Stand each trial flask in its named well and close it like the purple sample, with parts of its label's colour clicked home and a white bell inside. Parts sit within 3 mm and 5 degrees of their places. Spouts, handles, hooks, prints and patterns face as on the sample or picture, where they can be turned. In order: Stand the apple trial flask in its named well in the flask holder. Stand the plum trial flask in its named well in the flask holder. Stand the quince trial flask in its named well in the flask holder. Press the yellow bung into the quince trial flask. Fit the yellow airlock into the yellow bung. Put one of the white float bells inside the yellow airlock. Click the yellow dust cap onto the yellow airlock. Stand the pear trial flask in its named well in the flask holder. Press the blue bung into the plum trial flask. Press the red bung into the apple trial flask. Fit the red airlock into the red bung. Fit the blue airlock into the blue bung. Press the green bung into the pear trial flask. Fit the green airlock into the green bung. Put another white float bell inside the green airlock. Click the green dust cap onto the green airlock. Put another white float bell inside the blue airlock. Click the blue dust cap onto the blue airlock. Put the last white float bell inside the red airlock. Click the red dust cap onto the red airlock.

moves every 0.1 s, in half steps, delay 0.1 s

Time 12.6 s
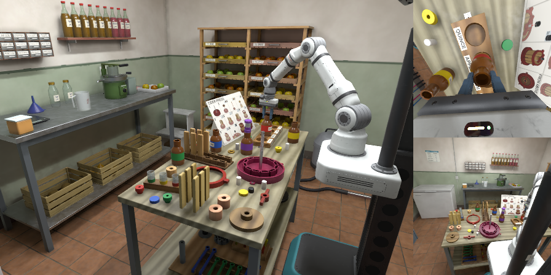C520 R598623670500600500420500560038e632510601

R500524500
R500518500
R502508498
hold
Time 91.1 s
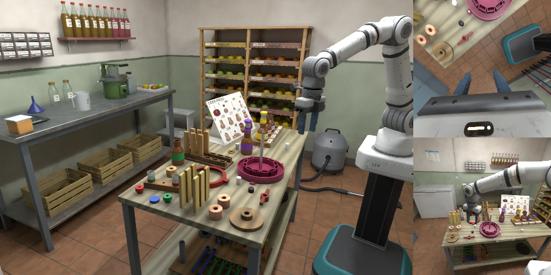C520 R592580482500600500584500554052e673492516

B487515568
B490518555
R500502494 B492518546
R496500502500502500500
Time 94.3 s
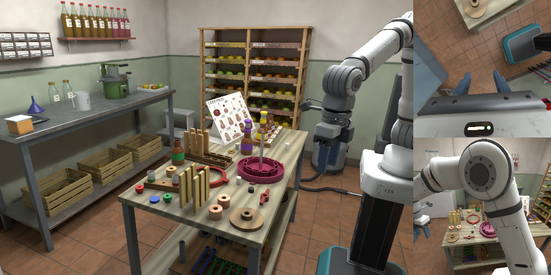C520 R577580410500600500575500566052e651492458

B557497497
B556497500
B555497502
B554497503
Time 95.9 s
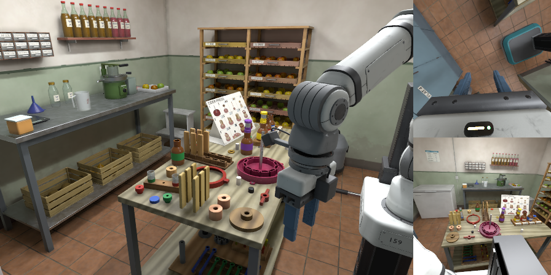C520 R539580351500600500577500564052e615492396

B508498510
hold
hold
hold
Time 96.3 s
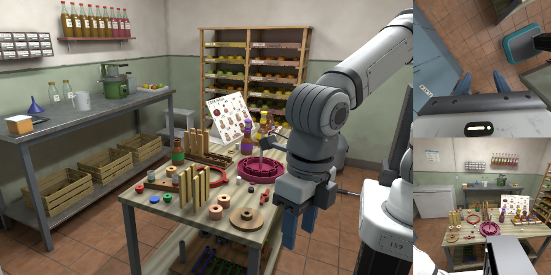C520 R537581346500600500577500564052e613492392

hold
hold
B500500500
B501500499
B504500497
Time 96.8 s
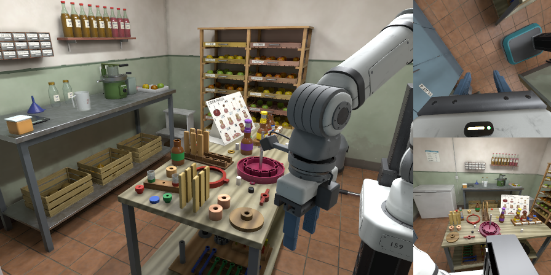C520 R538580346500600500576500565052e613492392

B507500493
B510500489
B513500484
B516499482
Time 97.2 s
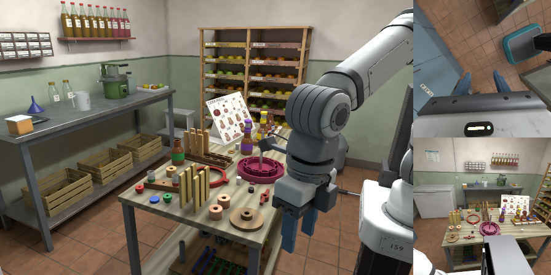C520 R536580345500600500577500564052e611492390

B518499480
B521499478
R500500502 B524498477
B527498476
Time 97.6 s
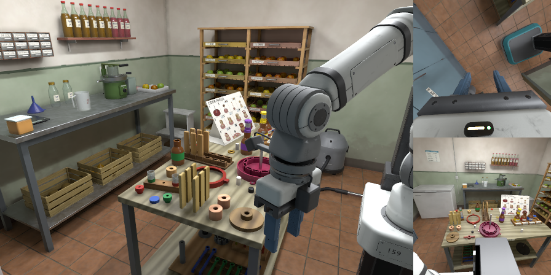C520 R529580345500600500580500560052e606492386

B530498476
B532498476
B534497474
B536497471
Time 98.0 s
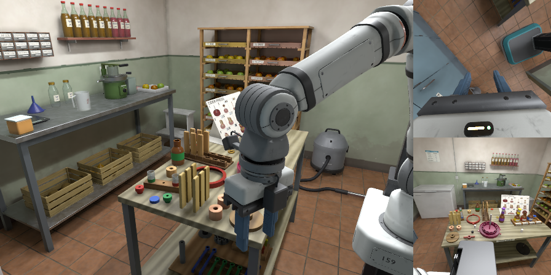C520 R516580345500600500584500554052e597492380

B539496468
B542496466
B543495464
B546495461
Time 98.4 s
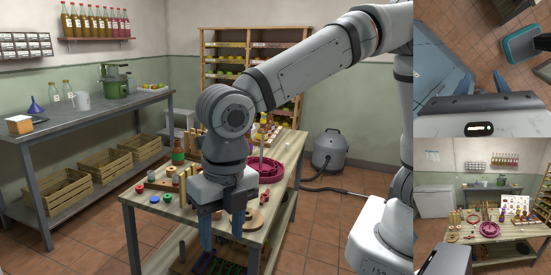C520 R501580345500600500589500546052e585492373

B547494461
R498500500 B549494459
B551493457
B553492457
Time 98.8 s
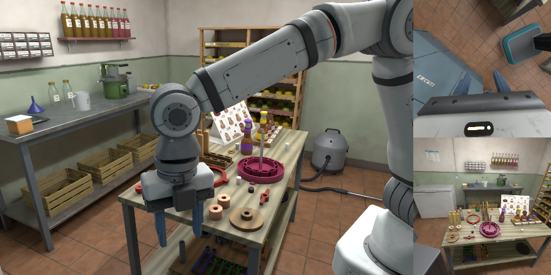C520 R482580347500600500594500535052e569492365

B554492457
B555491456
B557490455
B559489453
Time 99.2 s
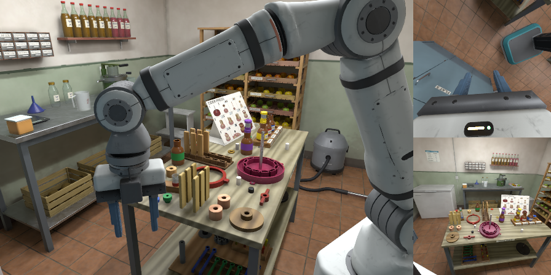C520 R462580352500600500597500523052e550492359

B560489451
B560488450
B561487449
R500500502 B562485450
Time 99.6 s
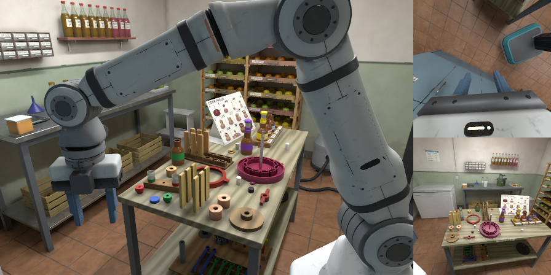C520 R441580360500600500600500510052e529492355

B562485450
B562484451
B562483451
B561483451
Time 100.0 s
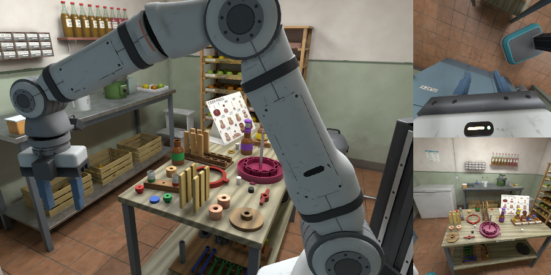C520 R420580371500600500600500495052e507492353

B560482451
B560481452
B559480452
B558479452
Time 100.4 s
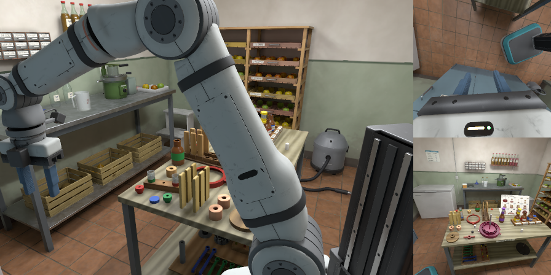C520 R402580385500600500598500481052e484492355

B556478453
B555477455
B554476456
B552475458
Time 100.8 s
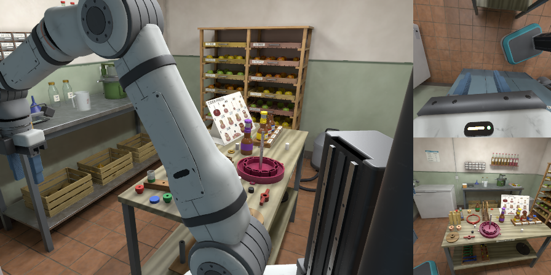C520 R385580400500600500595500468052e463492359

B550475460
B548474461
B545473463
B543472466
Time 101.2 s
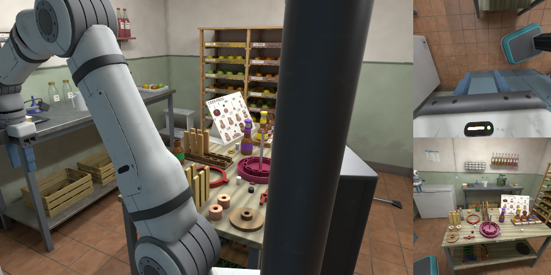C520 R373580416500600500590500456052e445492366

B540471469
B538471472
B535470474
B533469476
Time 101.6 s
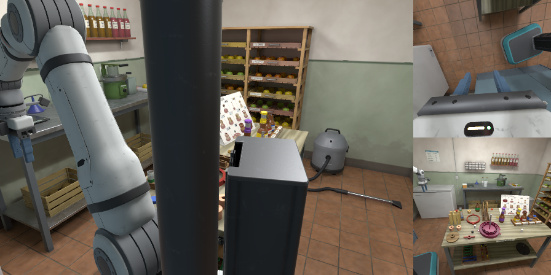C520 R363580431500600500585500447052e430492373

B531469480
B528468482
B525468484
R500500500 B522467487
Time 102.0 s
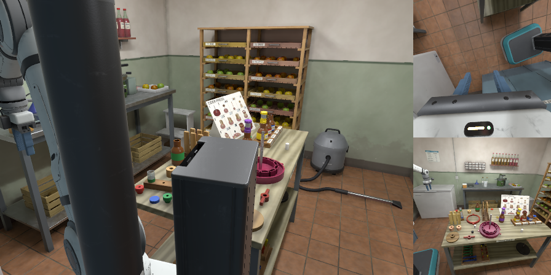C520 R357580443500600500580500440052e419492380

B519467491
B516466494
B513466496
B510465500
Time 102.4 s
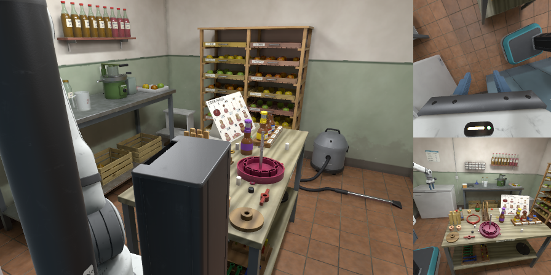C520 R354580452500600500576500435052e411492385

B507465503
B503464507
B500464511
R500498498
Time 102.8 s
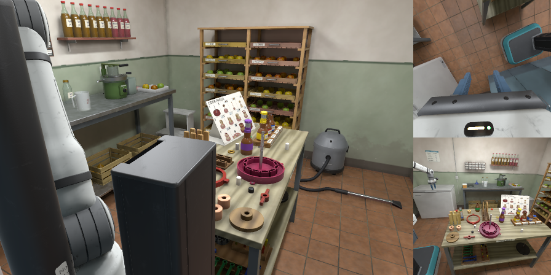C520 R353581457500600500574500433052e408492388

hold
hold
hold
hold
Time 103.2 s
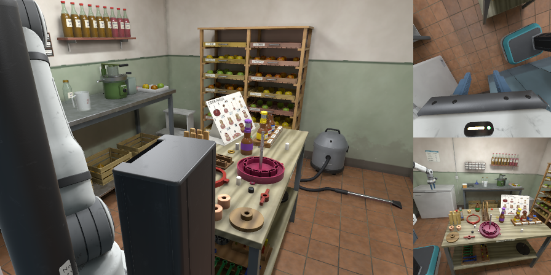C520 R350580455500600500575500434052e407492387

hold
hold
B500500500
hold
